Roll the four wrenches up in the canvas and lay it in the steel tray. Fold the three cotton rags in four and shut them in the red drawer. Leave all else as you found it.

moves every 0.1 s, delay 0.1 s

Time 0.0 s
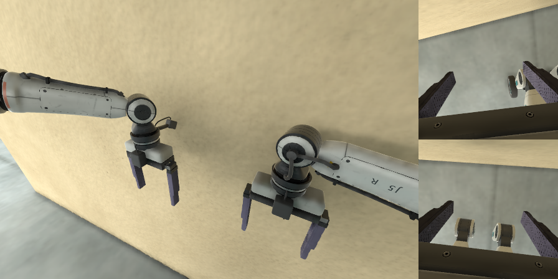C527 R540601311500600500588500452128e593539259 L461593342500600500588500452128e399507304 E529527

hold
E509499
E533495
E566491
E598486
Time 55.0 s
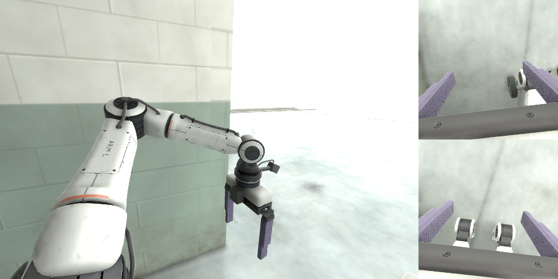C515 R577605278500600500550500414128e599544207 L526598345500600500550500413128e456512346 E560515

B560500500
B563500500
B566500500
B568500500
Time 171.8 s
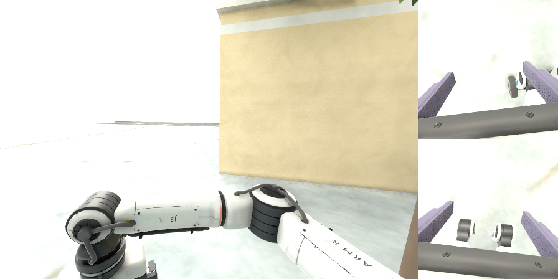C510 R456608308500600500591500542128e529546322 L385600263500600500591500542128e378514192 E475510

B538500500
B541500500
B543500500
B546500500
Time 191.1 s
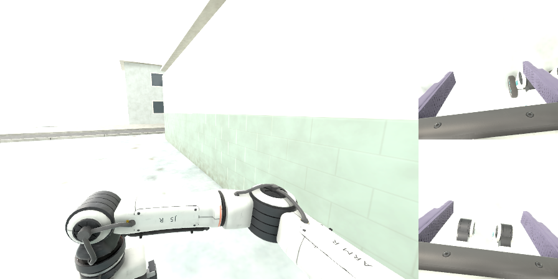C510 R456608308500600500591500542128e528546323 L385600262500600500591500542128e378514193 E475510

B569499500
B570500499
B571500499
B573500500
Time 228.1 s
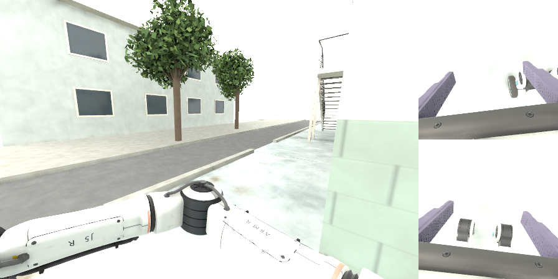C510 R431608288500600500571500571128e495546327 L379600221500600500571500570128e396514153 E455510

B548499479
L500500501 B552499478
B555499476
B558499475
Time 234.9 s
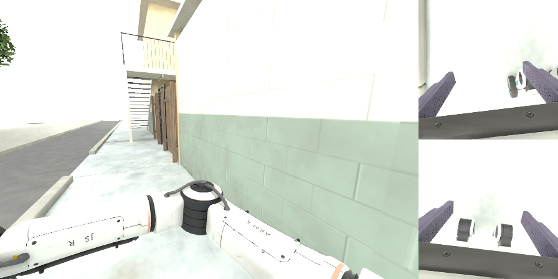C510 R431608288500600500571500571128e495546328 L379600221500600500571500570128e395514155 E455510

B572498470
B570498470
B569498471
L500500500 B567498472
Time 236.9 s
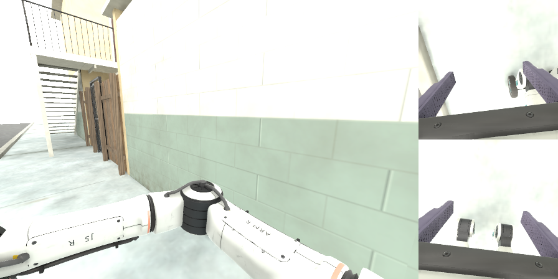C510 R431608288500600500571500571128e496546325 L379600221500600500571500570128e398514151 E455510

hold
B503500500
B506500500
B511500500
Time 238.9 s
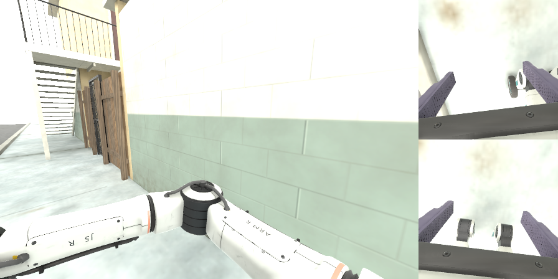C510 R431608288500600500571500571128e494546327 L379600221500600500571500570128e396514153 E455510

B571500500
B572500500
B573500500
B574500500
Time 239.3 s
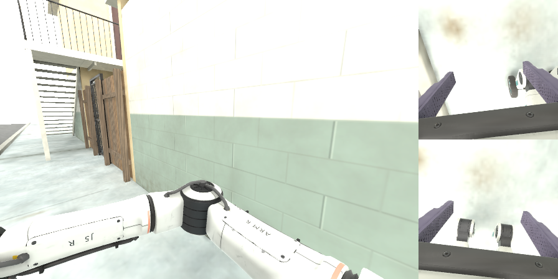C510 R431608288500600500571500571128e496546325 L379600221500600500571500570128e399514151 E455510

B574500500
B574500499
B574500499
B574500500
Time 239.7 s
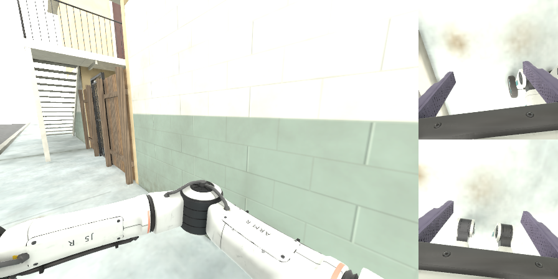C510 R431608288500600500571500571128e493546328 L379600221500600500571500570128e396514154 E455510

B573500500
B571500500
B570500500
B568500500
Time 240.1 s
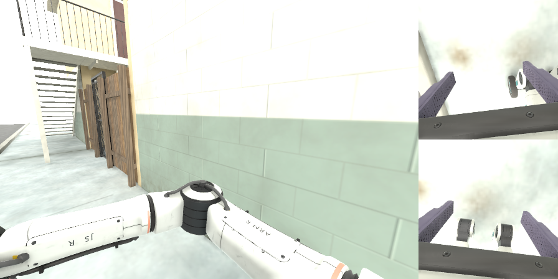C510 R431608288500600500571500571128e496546325 L379600221500600500571500570128e399514151 E455510

B566500499
B563500499
B561500500
B558500500
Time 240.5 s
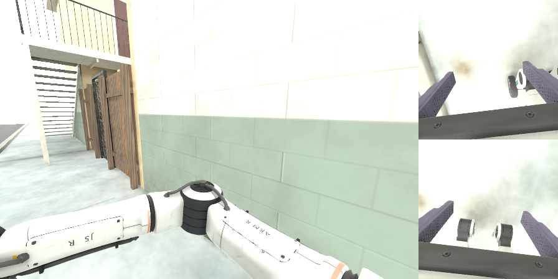C510 R431608288500600500571500571128e496546325 L379600221500600500571500570128e399514151 E455510

B555500500
B552500500
B548500500
B544500500
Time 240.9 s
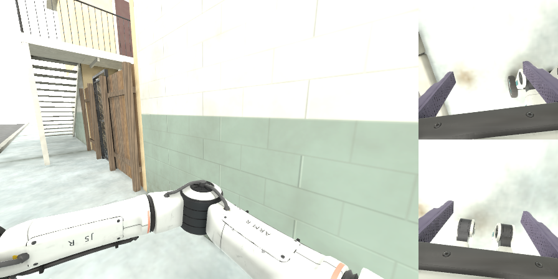C510 R431608288500600500571500571128e495546326 L379600221500600500571500570128e397514153 E455510

B540500500
B536500500
B531500500
B527500500
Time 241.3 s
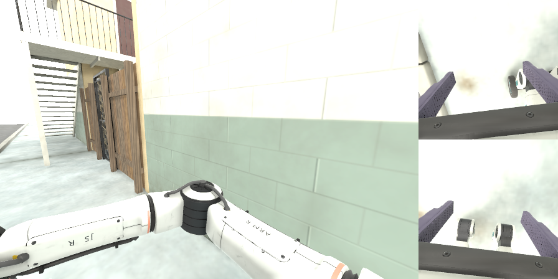C510 R431608288500600500571500571128e495546326 L379600221500600500571500570128e398514152 E455510

B522500500
B518500500
B513500500
B508500500
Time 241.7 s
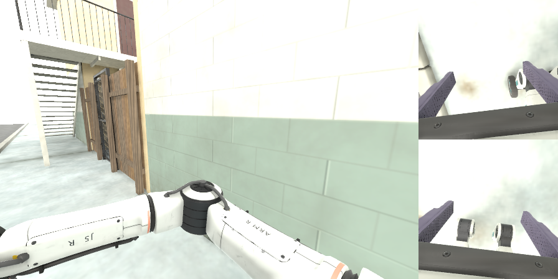C510 R431608288500600500571500571128e496546325 L379600221500600500571500570128e398514151 E455510

hold
hold
hold
hold
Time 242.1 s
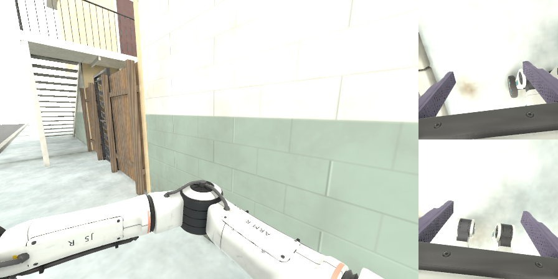C510 R431608288500600500571500571128e496546325 L379600221500600500571500570128e399514151 E455510

hold
E492500
E470500
E441500
E418500
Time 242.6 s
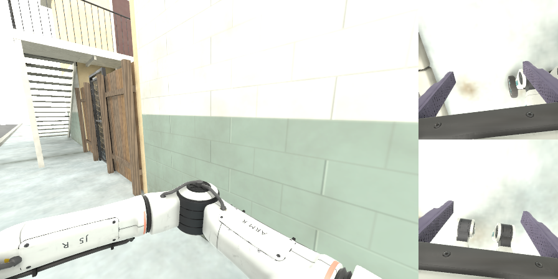C510 R427608283500600500566500575128e490546324 L380600213500600500566500575128e404514144 E451510

E413500
E432500
hold
hold
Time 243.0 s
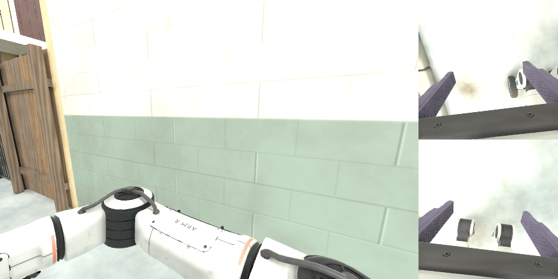C510 R413608256500600500537500593128e458546315 L391600174500600500538500593128e437514117 E432510

hold
hold
hold
hold
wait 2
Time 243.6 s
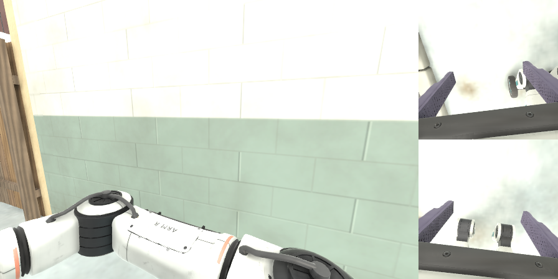C510 R412608253500600500534500594128e455546314 L393600170500600500534500594128e441514115 E430510

B503500500
B506500500
B510500500
B514500500
B517500500
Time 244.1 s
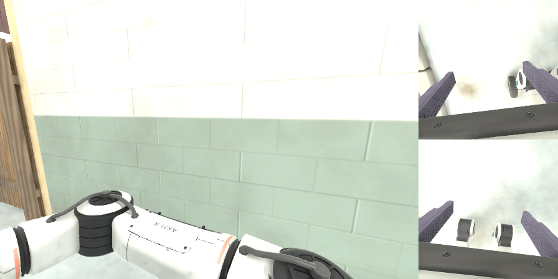C510 R411608253500600500534500594128e454546314 L393600170500600500534500594128e439514115 E430510

B520500500
B523500500
B526500501
B529500501
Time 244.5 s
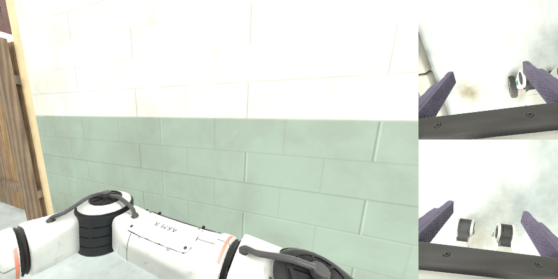C510 R412608253500600500534500594128e454546314 L393600170500600500534500594128e439514115 E430510

B533500500
B536500500
B538500500
B541500500
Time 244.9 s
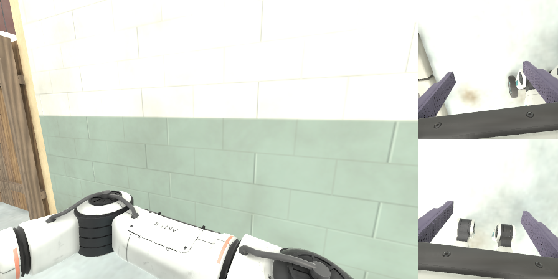C510 R412608253500600500534500594128e453546314 L393600170500600500534500594128e439514116 E430510

B544500500
B547500501
B550500501
B552500501
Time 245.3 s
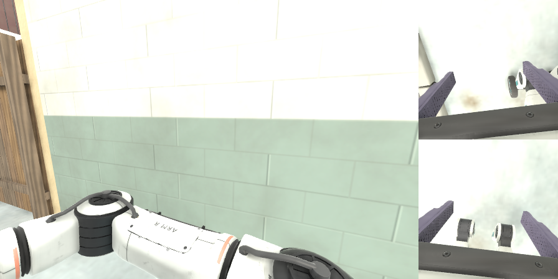C510 R412608253500600500534500594128e452546315 L393600170500600500534500594128e438514116 E430510

B554500500
B557500500
B559500500
B561500501
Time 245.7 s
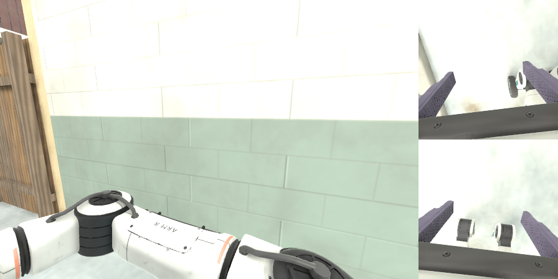C510 R412608253500600500534500594128e452546315 L393600170500600500534500594128e437514116 E430510

B563500501
B565500501
B566500500
B568500500
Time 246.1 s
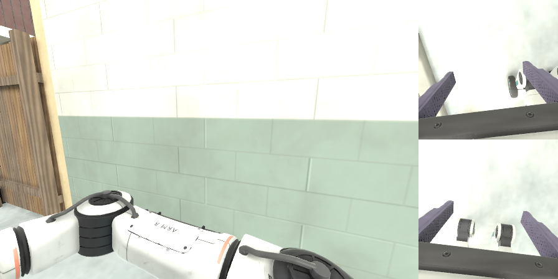C510 R412608253500600500534500594128e452546315 L393600170500600500534500594128e437514116 E430510

B570500501
B571500501
B572500501
B573500500
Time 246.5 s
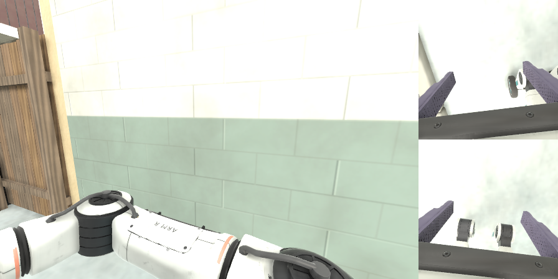C510 R412608253500600500534500594128e451546315 L393600170500600500534500594128e437514116 E430510

B574500500
B574500501
B575500501
B575500501
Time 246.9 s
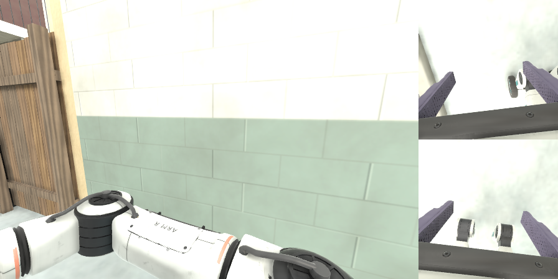C510 R412608253500600500534500594128e451546315 L393600170500600500534500594128e437514116 E430510

B576500501
B576500501
B576500500
B576500500
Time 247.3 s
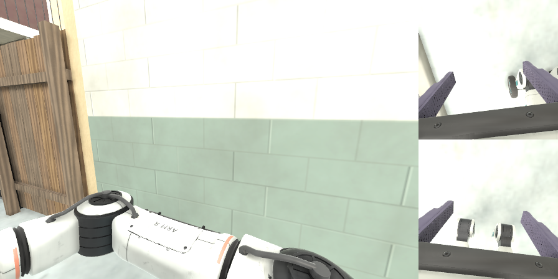C510 R412608253500600500534500594128e451546315 L393600170500600500534500594128e437514116 E430510

B575500501
B575501501
B574501501
B573500500
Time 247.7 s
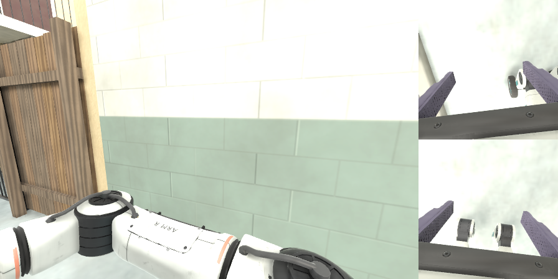C510 R412608253500600500534500594128e451546315 L393600170500600500534500594128e437514116 E430510

B572499500
B572500501
B571500501
B569500501
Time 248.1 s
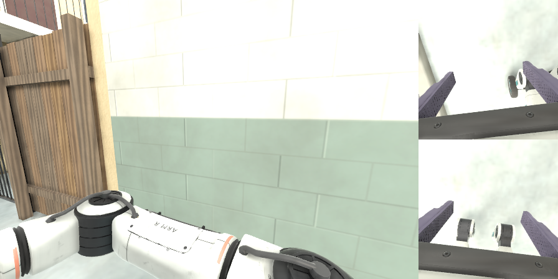C510 R412608253500600500534500594128e455546314 L393600170500600500534500594128e440514115 E430510

B567500500
B565500500
B564500501
B562500501
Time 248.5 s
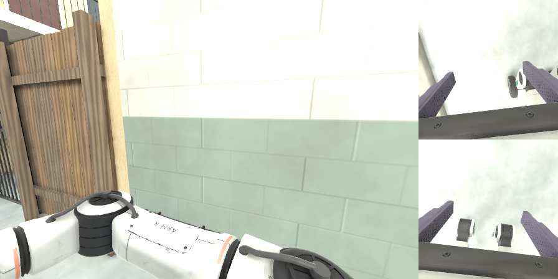C510 R412608253500600500534500594128e452546315 L393600170500600500534500594128e437514116 E430510

B560500501
B558500500
B556500500
B554500500
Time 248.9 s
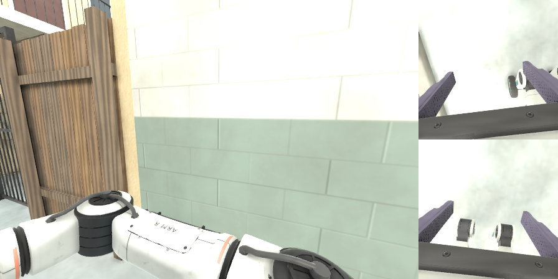C510 R412608253500600500534500594128e452546315 L393600170500600500534500594128e438514116 E430510

B551500501
B548500501
B545500500
B543500500
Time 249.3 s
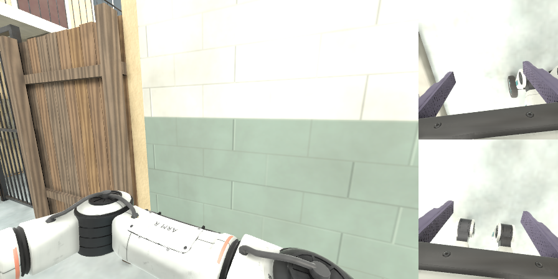C510 R412608253500600500534500594128e453546315 L393600170500600500534500594128e438514116 E430510

B540500500
B537500501
B534500501
B532500500
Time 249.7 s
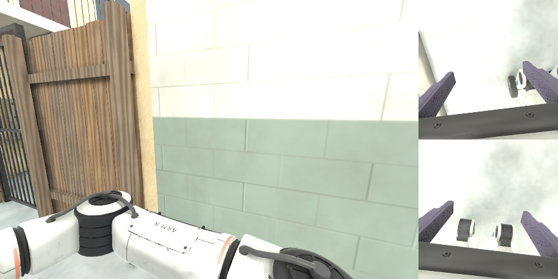C510 R412608253500600500534500594128e454546314 L393600170500600500534500594128e439514116 E430510

B529500500
B525500500
B521500500
B518500500
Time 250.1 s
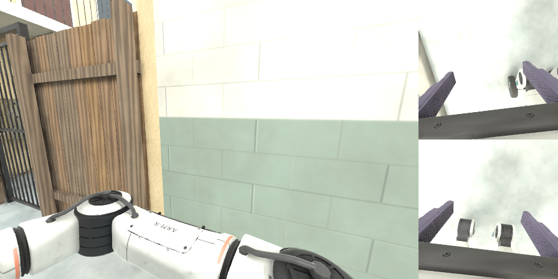C510 R412608253500600500534500594128e454546314 L393600170500600500534500594128e440514115 E430510

B515500500
B512500500
B508500500
B505500500
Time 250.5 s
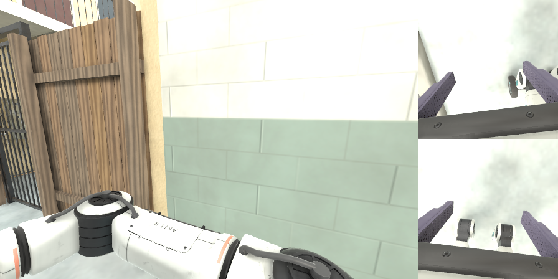C510 R412608253500600500534500594128e455546314 L393600170500600500534500594128e440514115 E430510

hold
B502500500
B505500500
B509500500
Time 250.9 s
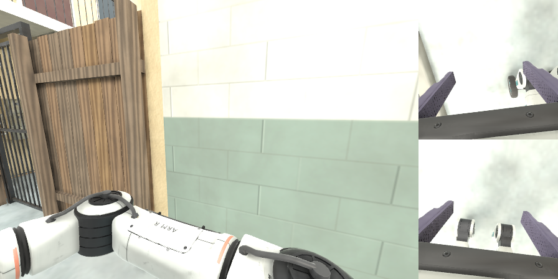C510 R412608253500600500534500594128e455546314 L393600170500600500534500594128e440514115 E430510

B512500500
B515500500
B519500500
B522500501
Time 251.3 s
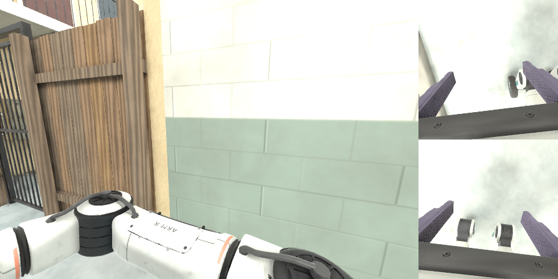C510 R411608253500600500534500594128e454546314 L393600170500600500534500594128e439514115 E430510

B525500501
B528500500
B532500500
B535500500
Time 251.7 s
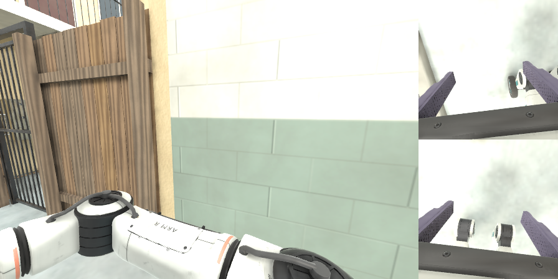C510 R411608253500600500534500594128e455546314 L393600170500600500534500594128e440514115 E430510

B537500500
B540500500
B543500500
B546500500
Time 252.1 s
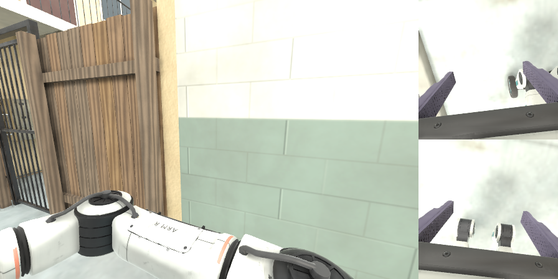C510 R411608253500600500534500594128e453546315 L393600170500600500534500594128e438514116 E430510

B549500500
B551500500
B553500500
B556500500
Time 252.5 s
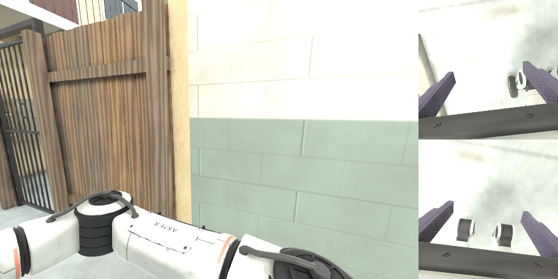C510 R412608253500600500534500594128e452546315 L393600170500600500534500594128e438514116 E430510

B558500500
B560500500
B562500500
B564500501
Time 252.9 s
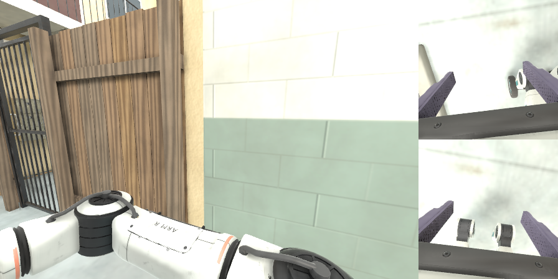C510 R412608253500600500534500594128e452546315 L393600170500600500534500594128e437514116 E430510

B566500501
B568500500
B569500500
B570500500
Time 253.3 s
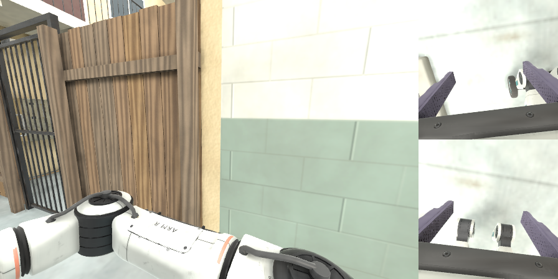C510 R412608253500600500534500594128e452546315 L393600170500600500534500594128e437514116 E430510

B571500500
B573500500
B574500500
B574500500
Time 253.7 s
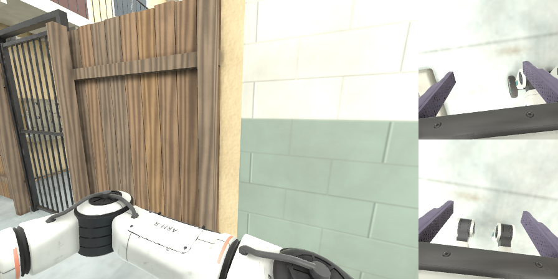C510 R412608253500600500534500594128e451546315 L393600170500600500534500594128e437514116 E430510

B575500500
B575500500
B576500501
B576501501
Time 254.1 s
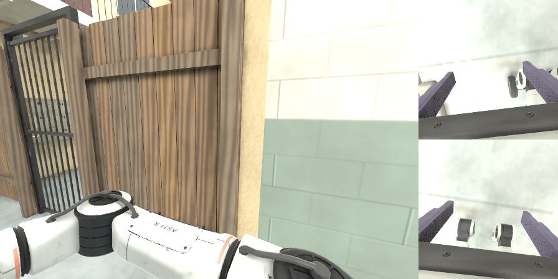C510 R412608253500600500534500594128e451546315 L393600170500600500534500594128e437514116 E430510

B576500500
B576500500
B575500500
B575500500
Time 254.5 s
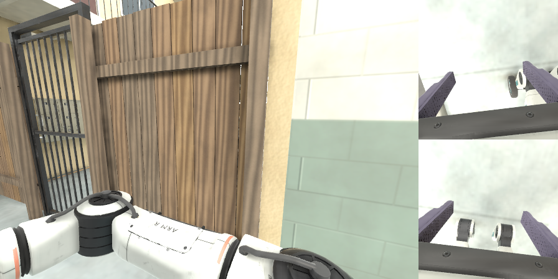C510 R412608253500600500534500594128e451546315 L393600170500600500534500594128e437514116 E430510

B575500500
B574500500
B573500500
B572500500
